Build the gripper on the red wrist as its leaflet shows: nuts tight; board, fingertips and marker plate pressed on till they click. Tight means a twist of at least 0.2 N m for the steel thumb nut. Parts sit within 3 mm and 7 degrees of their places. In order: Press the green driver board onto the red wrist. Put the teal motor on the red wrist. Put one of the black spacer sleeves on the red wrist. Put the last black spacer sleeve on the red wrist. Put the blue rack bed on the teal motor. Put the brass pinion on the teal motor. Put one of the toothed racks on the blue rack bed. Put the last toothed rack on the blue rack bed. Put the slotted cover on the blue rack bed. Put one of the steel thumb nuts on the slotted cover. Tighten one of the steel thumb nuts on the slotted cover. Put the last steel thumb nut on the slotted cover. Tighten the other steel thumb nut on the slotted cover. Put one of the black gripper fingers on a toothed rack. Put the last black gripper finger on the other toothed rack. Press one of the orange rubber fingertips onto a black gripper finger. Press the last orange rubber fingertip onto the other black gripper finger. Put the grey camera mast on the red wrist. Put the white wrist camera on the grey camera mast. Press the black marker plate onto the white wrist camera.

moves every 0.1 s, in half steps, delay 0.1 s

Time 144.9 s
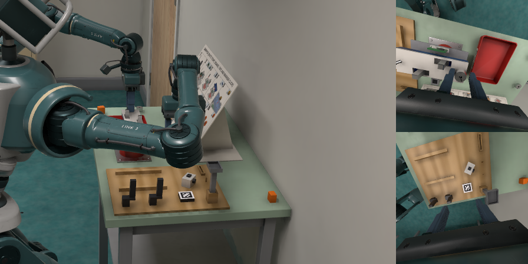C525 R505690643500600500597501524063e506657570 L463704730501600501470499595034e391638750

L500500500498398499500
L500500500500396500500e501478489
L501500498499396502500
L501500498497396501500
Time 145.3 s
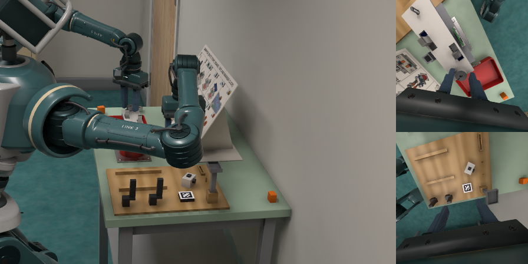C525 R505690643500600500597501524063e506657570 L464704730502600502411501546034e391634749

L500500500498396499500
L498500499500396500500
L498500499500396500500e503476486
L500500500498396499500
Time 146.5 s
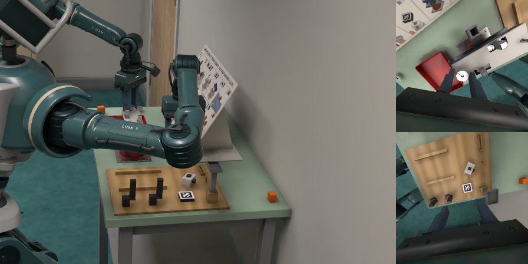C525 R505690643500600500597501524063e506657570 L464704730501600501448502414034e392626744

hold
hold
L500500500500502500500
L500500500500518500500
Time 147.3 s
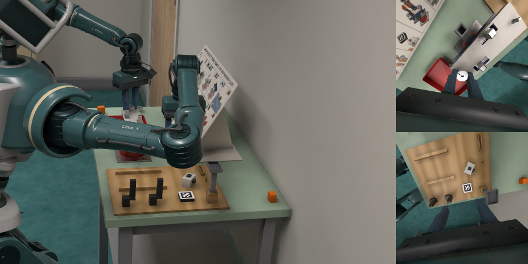C525 R505690643499600500597501524063e506657570 L464704730501600501419502441023e392628745

L500500500503604499500e497514510
L500500500502606501500
L497500501502604501500
L497500501500604500500
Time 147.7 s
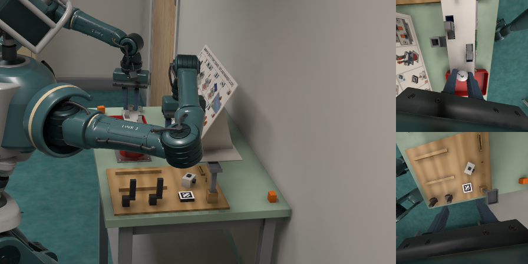C525 R505690643499600500597501524063e506657570 L464704730501600501401501515023e391632747

L497500501502604501500
L497500501503604499500
L495500502503604499500e496512507
L495500502502604501500
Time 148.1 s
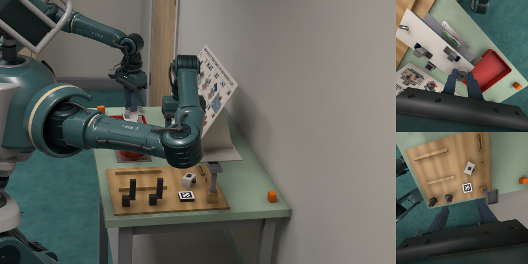C525 R506691643499600500597501523063e506657570 L464704729502600501441500581023e391637750

L494500503502604501500
L494500503502602501500
L495500504503604502500e498508503
L494500506503604502500
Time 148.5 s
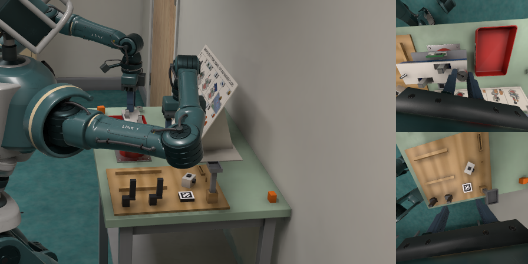C525 R506691643499600500597501523063e506657570 L464704729502600500516499599023e391640751

L494500506503602502500
L493500508504604500500
L495500509504604500500
L495500509504602500500
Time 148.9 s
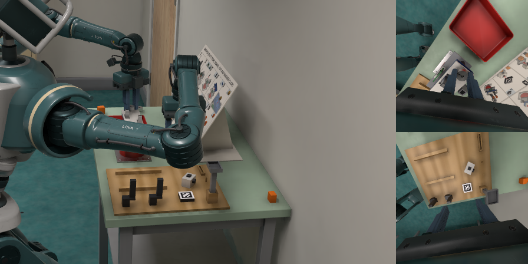C525 R506690643499600500597501524063e506657570 L464704729502600500581498558023e391643752

L497500510504602500500e499504502
L497500510504604500500e500500500
L497500510504602500500
L499500511505602498500
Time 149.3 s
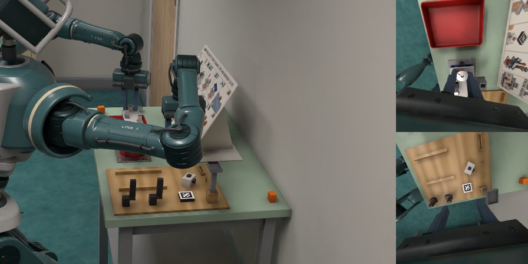C525 R505691642499600500597501524063e506657570 L464704729501600500599499484023e391645752

L499500511505604498500
L499500511504604500500
L500500509504602500500
L500500509504602500500e500500500
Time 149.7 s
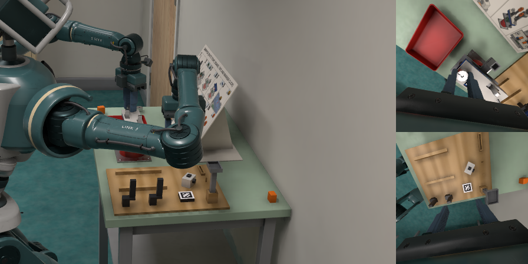C525 R505690643499600500597501524063e506657570 L464704729501600500557499418023e391647753

L500500509504602500500
L501500507504586500500
L501500507503566499500
L501500507503538499500
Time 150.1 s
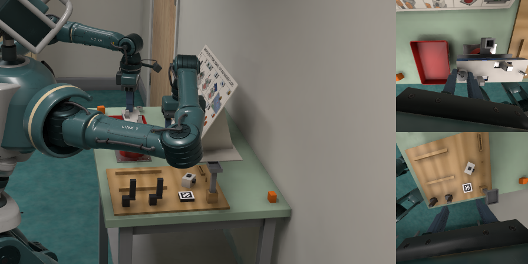C525 R505690643500600500597501524063e506657570 L463704729501600500492500400023e391649753

L501500507503514499500
hold
hold
L500500500500500500500
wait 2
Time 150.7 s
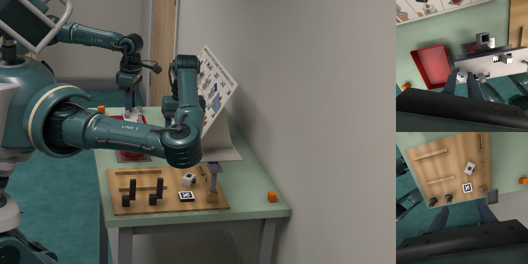C525 R505690643500600500597501524063e506657570 L463704729501600500479500402023e391649753

hold
L499500502500498500515
L499500502500498500511
L500500500500500500500
hold
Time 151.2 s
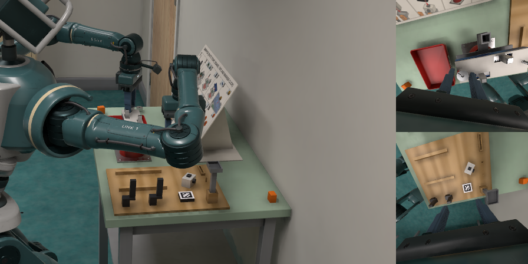C525 R505690643500600500597501524063e506657570 L463704729501600500480500402034e391649753

L502500501500494500500
L501500503503472499500
L501498503503448499500
L501498503500424500500
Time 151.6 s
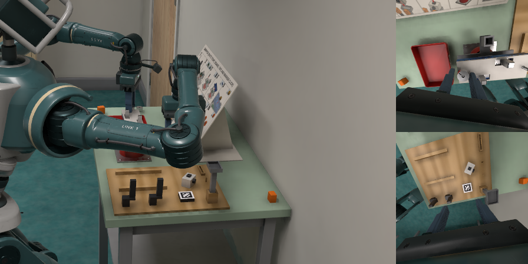C525 R505690643500600500597501524063e506657570 L463704730501600502495502400034e391649753

L501500503498406499500
L500502500498398499500
L498500499498396499500e498490499
L500500500498398499500
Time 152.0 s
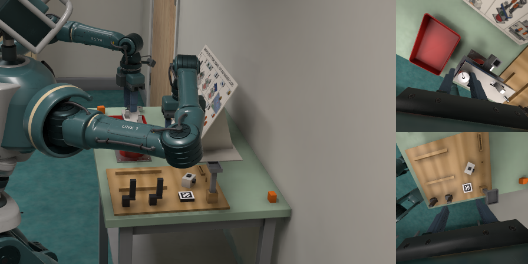C525 R505690643500600500597501524063e506657570 L464704730501600501560500420034e391648753

L500500500498398499500
L500500500498398499500e499486497
L501498498498396499500
L501500498498398499500
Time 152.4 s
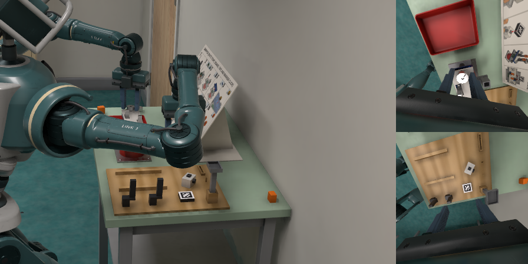C525 R505690643500600500597501524063e506657570 L464704730502600501599499486034e390646753

L500500500498398499500
L500500500498398499500
L498500499497396501500e500484496
L498500499497396501500
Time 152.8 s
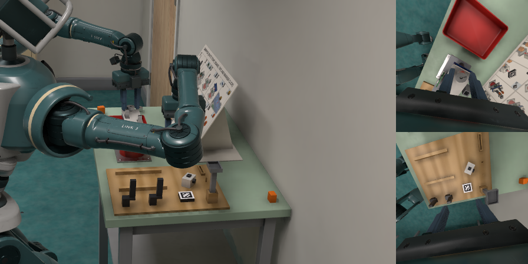C525 R505690643500600500597501524063e506657570 L464704730502600501580498560034e390644752

L500498500500396500500
L500500500500398500500
L500500500498396499500
L500500500498398499500
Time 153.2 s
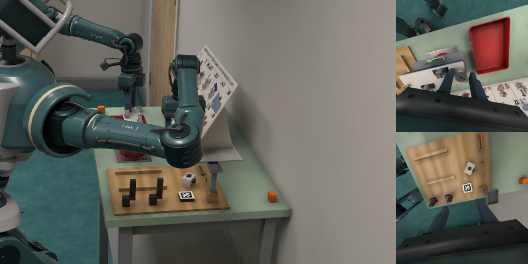C525 R505690643500600500597501524063e506657570 L464704730501600502514498599034e391641751

L500500500498398499500e499480493
L500500500500398500500
L501498498500396500500
L500500500498398499500
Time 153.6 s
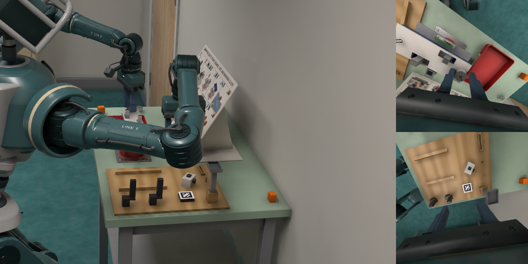C525 R505690643499600500597501524063e506657570 L464704730502600502440499580034e391637750

L500500500498398499500
L500500500497398501500
L500500500497396501500
L500500500498396499500
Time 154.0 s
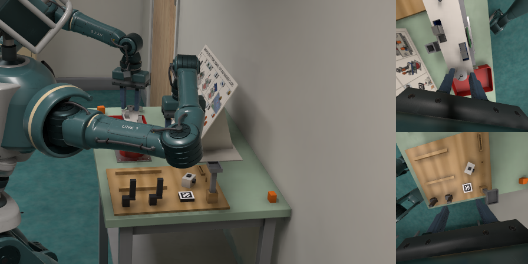C525 R505690643500600500597501524063e506657570 L464704730501600501401501515034e391634749

L500500500500402500500e502476488
L501500498499420502500
L501500498500442500500
L500500500500470500500
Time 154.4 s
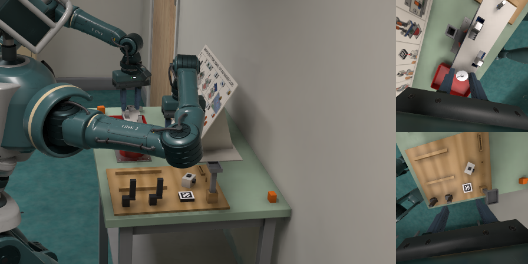C525 R505690643500600500597501524063e506657570 L464704730501600502413502451034e391630746

hold
hold
L500500500500500500466
hold
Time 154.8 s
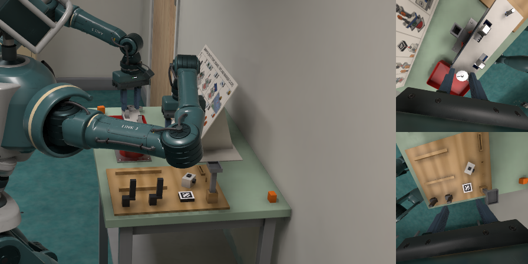C525 R505690643500600500597501524063e506657570 L464704730501600502417502444034e392629746

hold
hold
hold
L500500500500514500500
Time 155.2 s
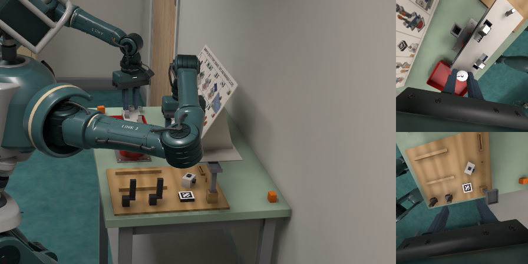C525 R505690643499600500597501524063e506657570 L464704730501600502417502444023e392629746

L500500500500538500500
L500500500500564500500
L499500502500586500500
L499500502500600500500
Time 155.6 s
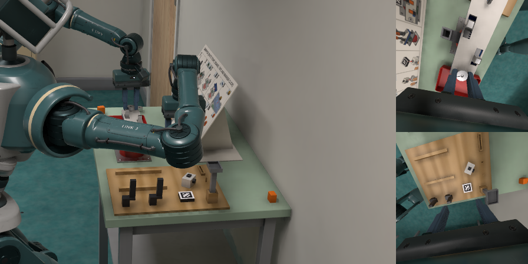C525 R505690643499600500597501523063e506657570 L464704730501600501403502477023e391631747

L497500501503604499500
L497500501503604499500
L497500501502604501500e497512505
L497500501502604501500
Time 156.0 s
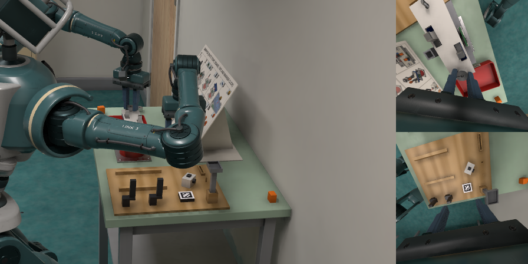C525 R506691643499600500597501523063e506657570 L464704730502600501414501552023e391636749

L496500503502604501500
L496500503502604501500
L495500504502604501500
L495500504503602499500e497508505
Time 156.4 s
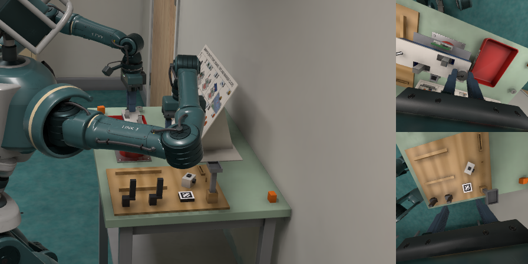C525 R506690643499600500597501523063e506657570 L464704729502600501477500597023e391639750

L494500506504602500500
L494500506504604500500
L494500506503604502500
L494500506503604502500
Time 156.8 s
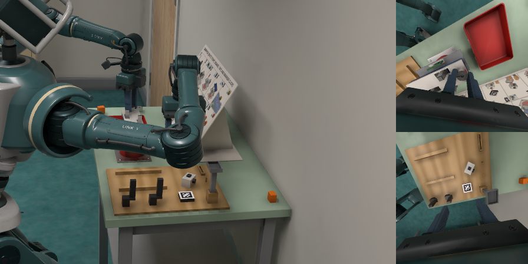C525 R506691643499600500597501524063e506657570 L464704729502600500552499585023e391642752

L495500509504602500500
L495500509504602500500e496504503
L497500510504604500500e500500500
L497500510504604500500
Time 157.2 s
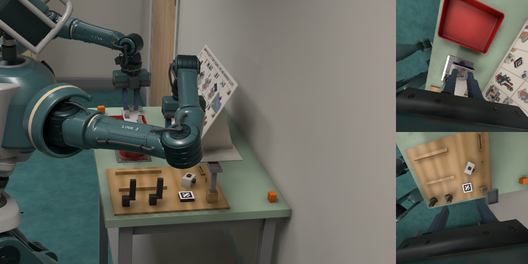C525 R505691642499600500597501524063e506657570 L464704729502600500597498523023e391645752

L497500510504602500500
L499500511505602498500
L499500511505604498500
L500500509504604500500
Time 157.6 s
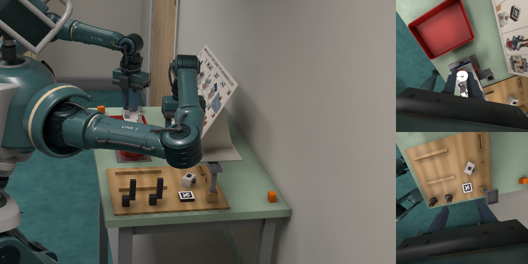C525 R505690643499600500597501524063e506657570 L464704729501600500585499448023e391647753

L500500509504602500500
L500500509504602500500e500500500
L500500509504604500500
L500500509504590500500
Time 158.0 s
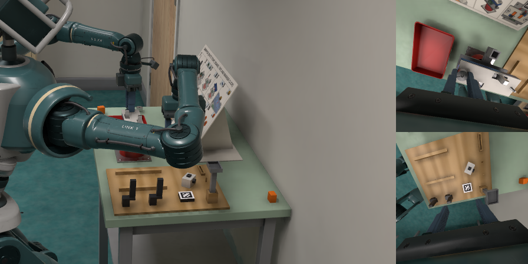C525 R505690643500600500597501524063e506657570 L463704729501600500523500403023e391649753

L501500507503570499500
L501500507503544499500
L501500507503518499500
hold
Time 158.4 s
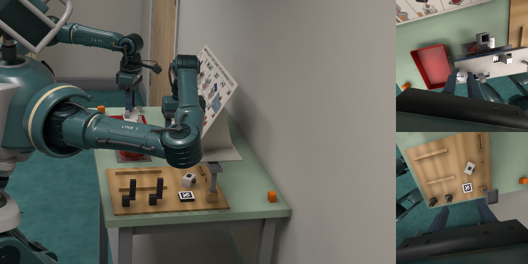C525 R505690643500600500597501524063e506657570 L463704729501600500478500402023e391650753

hold
L500500500500500500500
hold
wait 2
L499500502500500500514
